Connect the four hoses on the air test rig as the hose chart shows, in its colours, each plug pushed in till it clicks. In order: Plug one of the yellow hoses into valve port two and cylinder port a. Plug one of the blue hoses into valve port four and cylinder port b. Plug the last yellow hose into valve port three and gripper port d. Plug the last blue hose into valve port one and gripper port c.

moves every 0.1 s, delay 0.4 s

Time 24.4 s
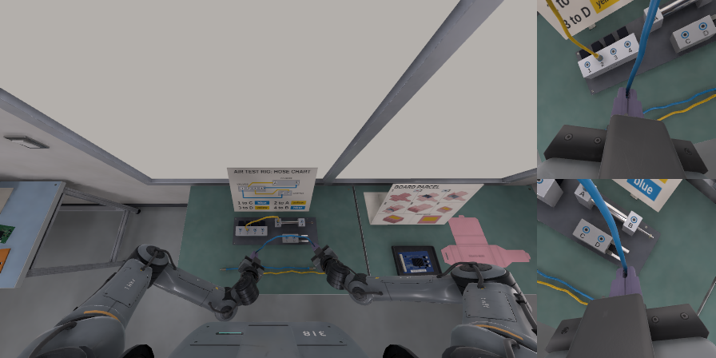C569 R552729260482582554582482555005e622620228 L485728251508581558588522457005e413643236 E500569

R490514529508509512500e473522501 L504514528510490489500e521507492
R493515521505505507500 L503514520505494494500
R496513514 L502513512
R498508505 L500508505500500500500
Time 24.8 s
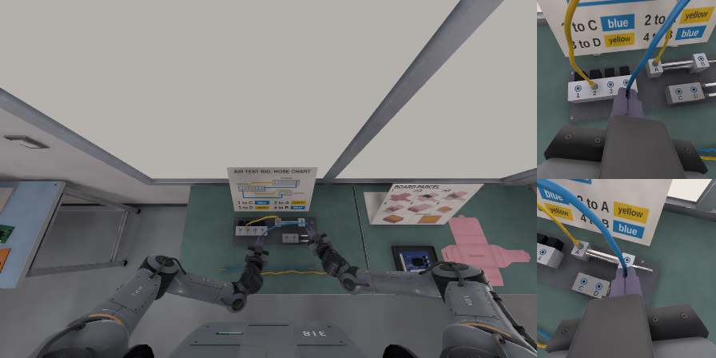C569 R548732276475567570592494538005e613630227 L490731265512566574597507478005e420647230 E500569

hold
L500500500
hold
hold
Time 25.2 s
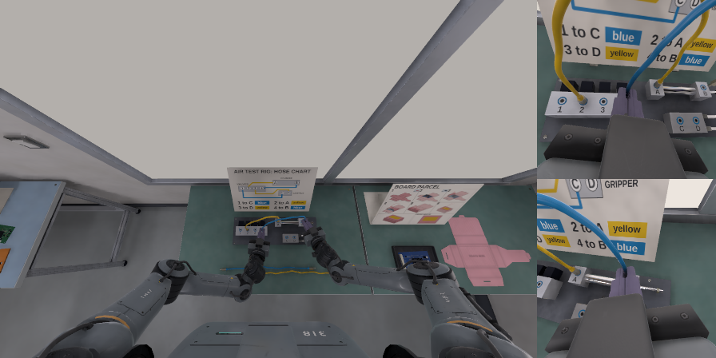C569 R545738285474560576595500532005e605635228 L491737273511560579599501486005e426648229 E500569

hold
R500503500 L500503499
R500505500 L500506499
R500506499 L500507499
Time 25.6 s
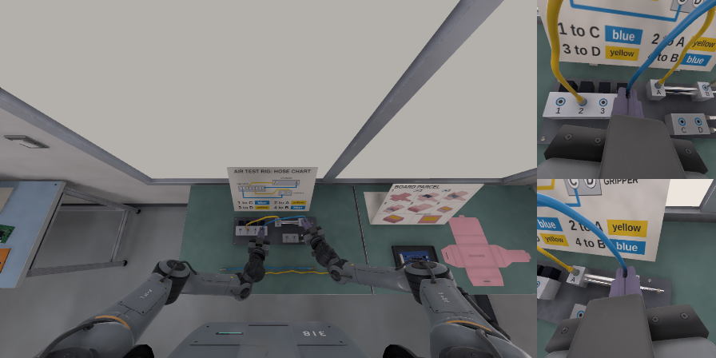C569 R545738284474560576595500532005e605635228 L491737273511560579599500485005e425648229 E500569

R501507499 L500507500
R500508500 L500508499
R500509499 L500509498
R501511496 L499511496
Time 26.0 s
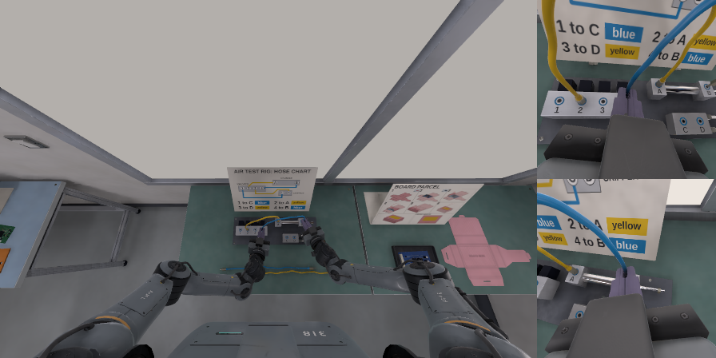C569 R545740284474560576595500532005e604636227 L491739273511560579599500485005e427648228 E500569

R502512494 L499512495
R502514493 L498513494
R501512495 L498511494
R501508496 L499507497
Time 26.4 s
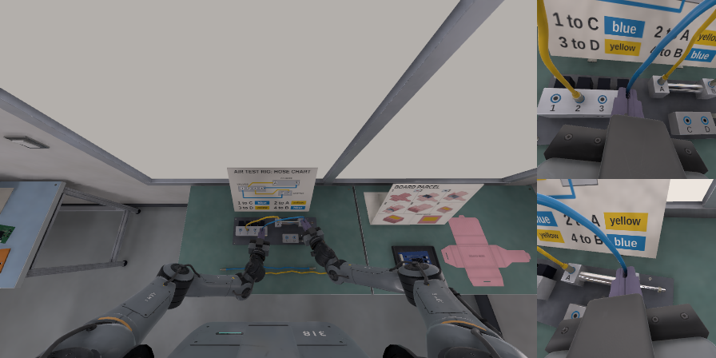C569 R545743284474558577595500532005e601638226 L491742273512559580599500486005e429649226 E500569

R501504498 L499503499
R500500500 L500499501
R499497502 L500496503e493497511
R499498502 L500497503e496497508
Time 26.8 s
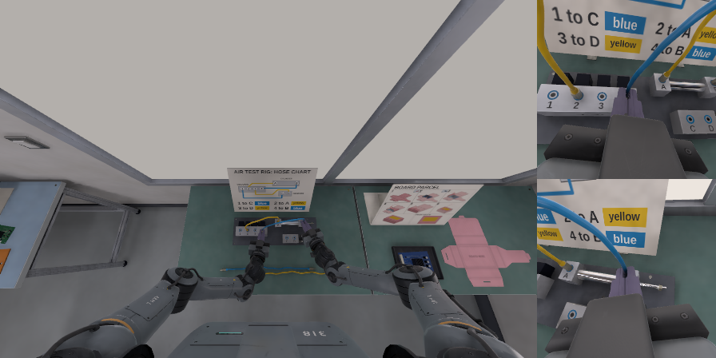C569 R545744284474557578595501532005e599639225 L491744272512558581599500486005e431650224 E500569

hold
hold
hold
R500499500500500500519 L500499500500500500519
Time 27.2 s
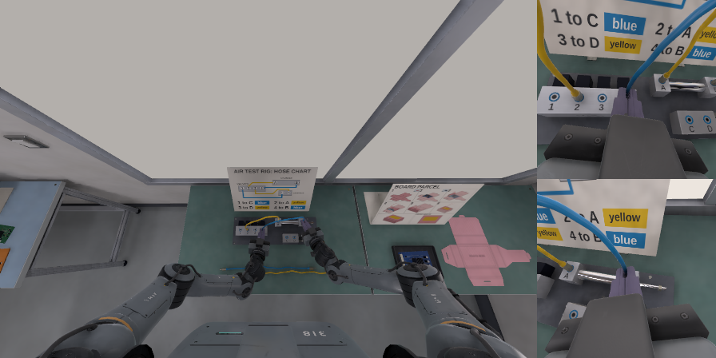C569 R545743284474560576595500532005e602638226 L491742273511560579599500485005e429649227 E500569

hold
hold
hold
L500500500
R500500500
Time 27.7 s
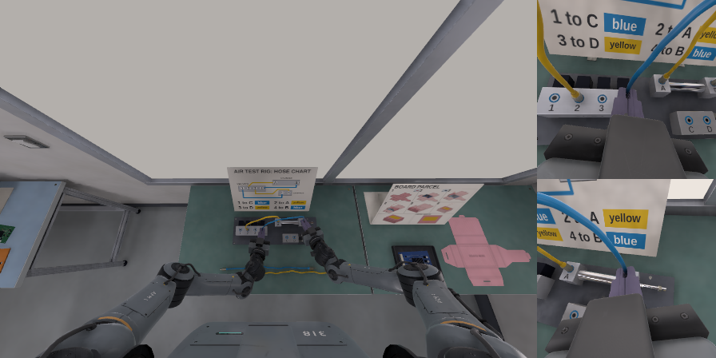C569 R545743284474560576595500532005e602638226 L491742273511560579599500485005e429649227 E500569

hold
hold
R502499495 L499499496
R505497487499499498500e507495500 L498498490499501501500
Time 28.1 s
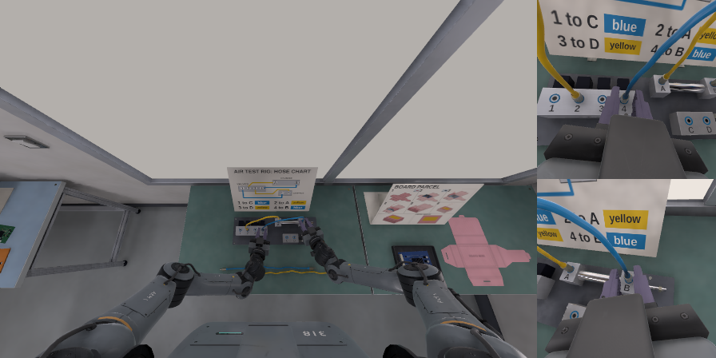C569 R545743284474560576595500532024e602638226 L491742273512560579599500485024e429649227 E500569

R508495478496496494500 L498497484495504505500
R510493475492492489500 L498495480490509510500
R512493472488489484500 L497493478487512514500
R514493469487487482500 L497493476484514516500e476490518
R517494467486486481500 L497495474483515517500e478490516
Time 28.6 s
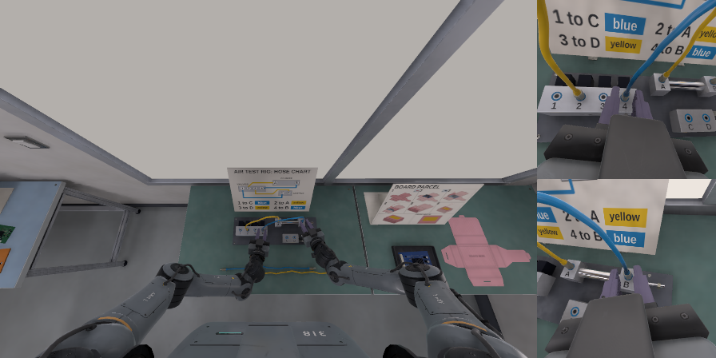C569 R546742280475562574594498533024e605635226 L490742270512562578599502484024e426648227 E500569

R519497468485486480500 L496495474483515518500
R521499469486486480500 L495497473483515518500
R523500470486486481500e510485508 L495499472483515517500
R524502470485486481500 L495501472483515517500
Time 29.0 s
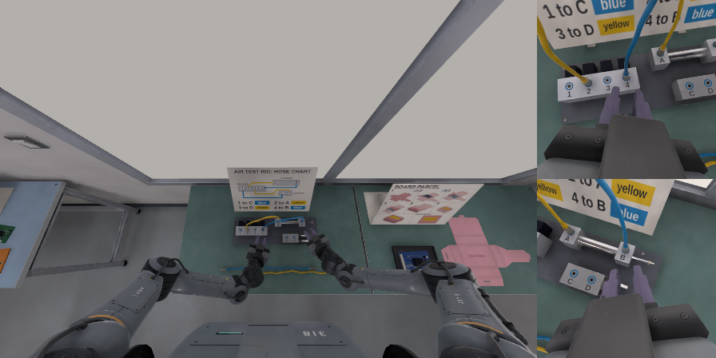C569 R552739267480579558585484551024e617625229 L489739260509579561591517463024e415644234 E500569

R525503472485487480500 L494502474483514518500
R526504472486487480500 L493504473482514518500
R525504472486486480500 L494506472482515517500
R525506472485486480500 L494508474483515517500
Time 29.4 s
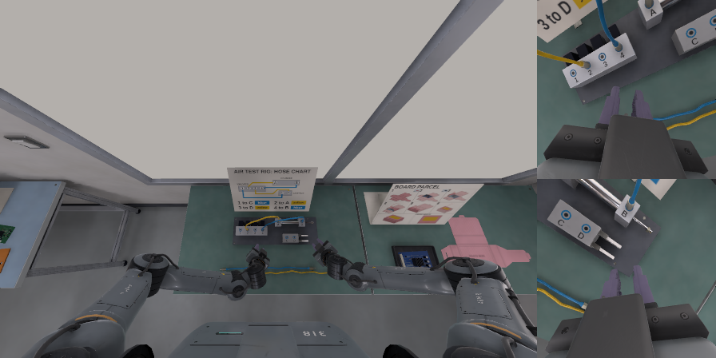C569 R563738251499594533562475574024e622618232 L487738246495594535571528435024e411644231 E500569

R525507473485487480500 L495509475483514518500
R525510473486487480500 L495513477483514518500
R524514473486487480500 L496518479483515517500
R519518477486487481500e468531491 L497520485484514516500
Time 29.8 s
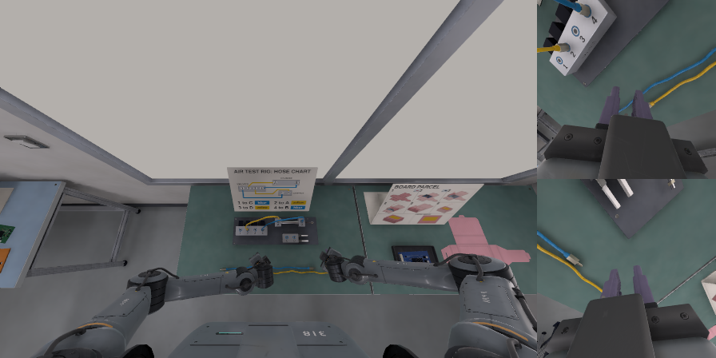C569 R574740239523596515537478590024e621620232 L483740234475596513546524414024e416648218 E500569

R514522483487489483500e462532494 L499519490486512515500
R509521488491492486500 L499517494490509511500
R505517491494495491500 L499513496494506507500
R502512494497498496500 L499508497497503503500
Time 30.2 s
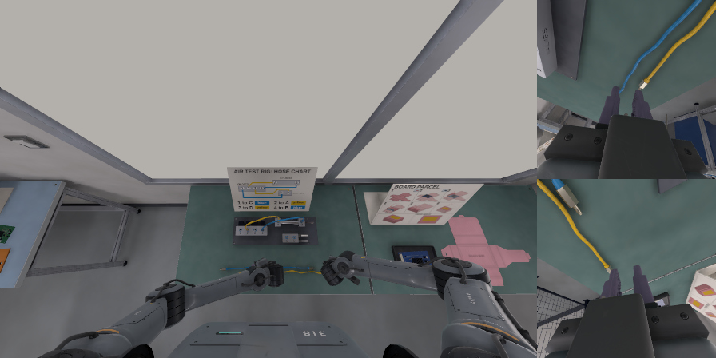C569 R583745229545589503515489598024e611630228 L482747226454589499523511403024e433651213 E500569

R501506498499499498500
L500501500499500500500
hold
hold
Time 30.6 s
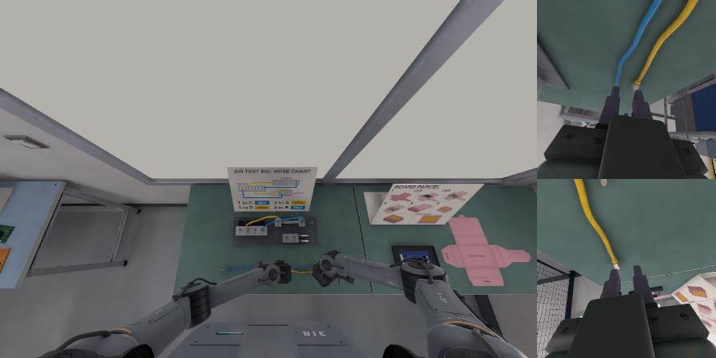C569 R587753224560580499503500600024e600638227 L481753223440580494510500400024e447651214 E500569

R500497495500502500500 L503497495501500500500
R500497490500503501500 L504497490
R500506490500503501500 L504506489
R500515494500502500500 L503515494
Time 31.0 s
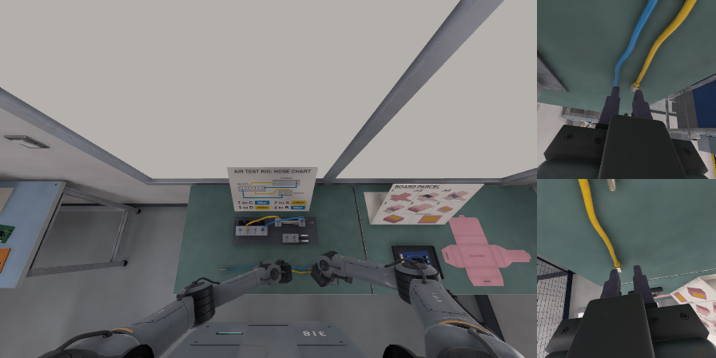C569 R587754223561580499502500600024e600639227 L481754223440580494510499400024e447651214 E500569

R499516499500501500500 L501516498
R500512500 L500512500
R500506500 L500506500
L500502500
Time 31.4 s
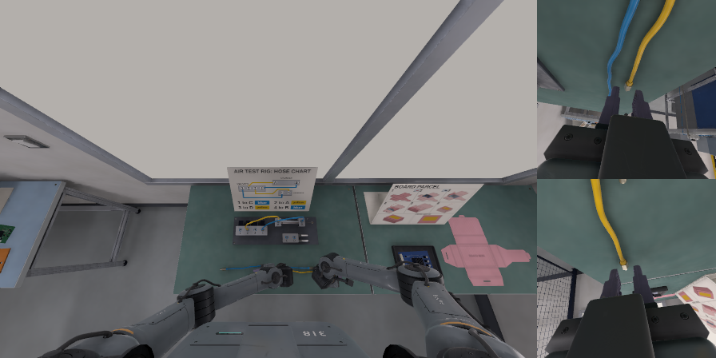C569 R587755220560580496506500600024e599639226 L483755219440580494509500400024e451650213 E500569

hold
hold
R500500500500500500476 L500500500500500500476
hold
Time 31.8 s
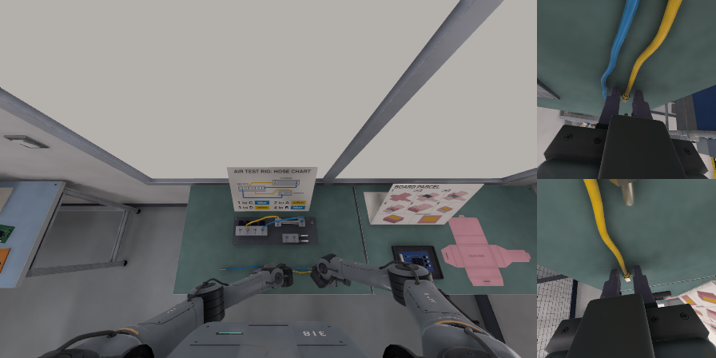C569 R587759220560580496506500600024e596641226 L482760219440580494510500400024e455649214 E500569

hold
hold
hold
hold
R500499500 L500500500501500499500
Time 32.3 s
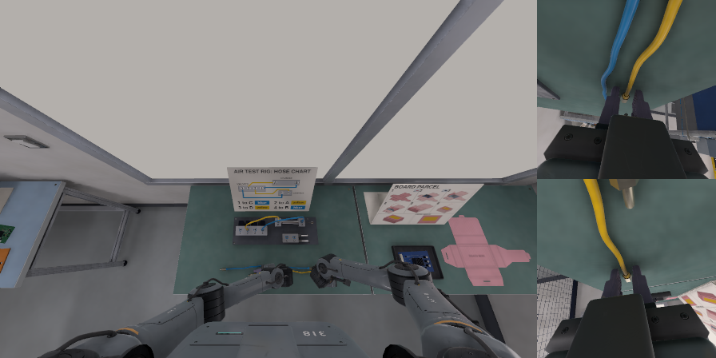C569 R587759220560580496506500600005e596641226 L483759219440580494510500400012e455649214 E500569

R499492501501502502500 L500493501502499498500
R496482503504504504500 L500485503503497496500
R495473506508507508500 L500477505507494491500
R493468506512511513500 L499472506511491487500
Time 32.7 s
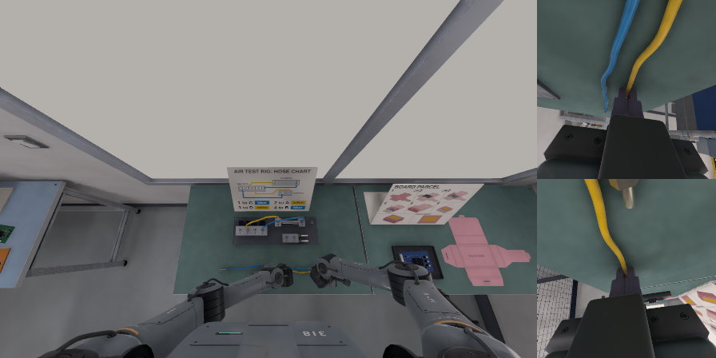C569 R587759220560580496506500600004e596641226 L483759219440580495510501400005e454649214 E500569

R489464507514514516500 L498468507513488485500
R485461509516515518500 L499465509515486483500
R478465512517515518500e530463516 L498464512516486482500
R471471514517516518500e516472519 L497466515516486481500
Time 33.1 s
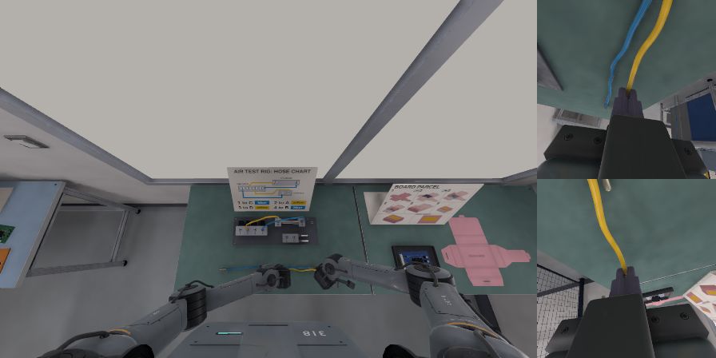C569 R584746222547588501521488597004e610632226 L483748222454589500522511403005e435651212 E500569

R464479517516516519500e504484521 L495471521515486481500
R462486517516516519500e492497522 L494477527515486482500
R461493518517515518500e484512513 L493485532515486482500
R460497518518515518500e480524497 L492492535515487481500
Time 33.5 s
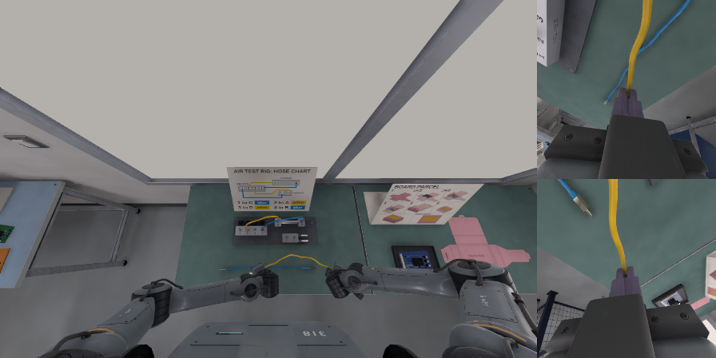C569 R575733227526595514545475586004e624617231 L482734226476596513543522413005e411647218 E500569

R459500518518516518500e479532483 L491498535515487481500
R459501520518516518500e478534473 L492501536515486482500
R461503522518515518500e476533468 L495503538516486482500e504498508
R465504524518515518500e472530474 L499505537516487482500e501510482
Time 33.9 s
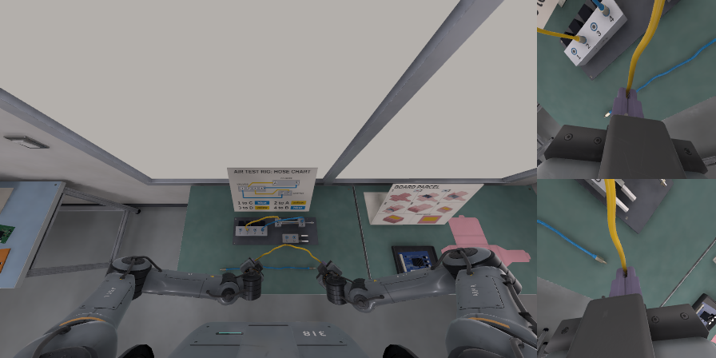C569 R555729235503593537574473561004e619620235 L479727242502594535570524432005e400637238 E500569

R471507529517516518500 L502509535516486482500e503517469
R477510535517516518500 L505511535516486482500e512518472
R486512536515514516500 L507512531515488484500e520517481
R492514531512511513500 L507512525512490487500e524515486
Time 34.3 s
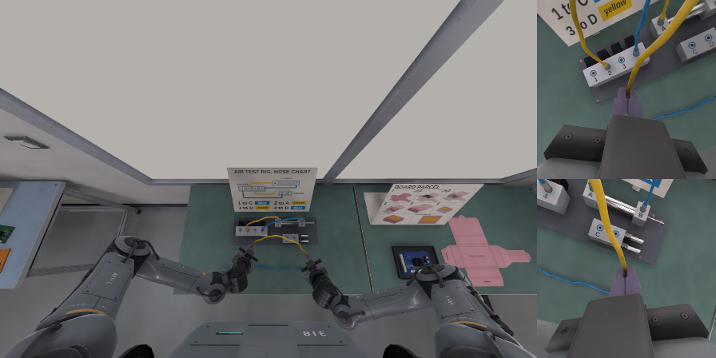C569 R539730246491579560592484535004e608634224 L477729258517580557588514454005e400635242 E500569

R496515523508507508500 L506513518507494492500
R498514515 L504513511
R499508508 L502509506
R500502503
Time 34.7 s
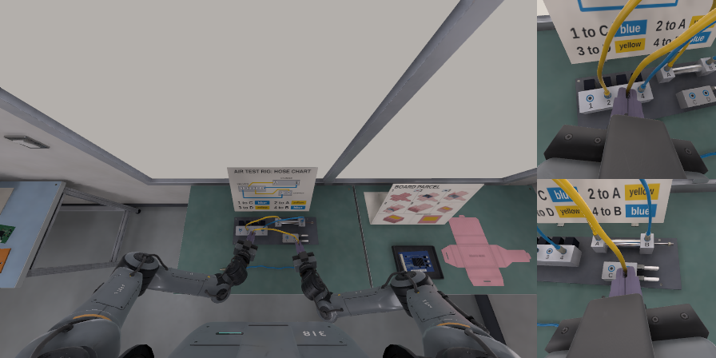C569 R534735260489563577599499515004e596642220 L480733270522563574595502470005e408642233 E500569

hold
hold
hold
R500503500 L499503499
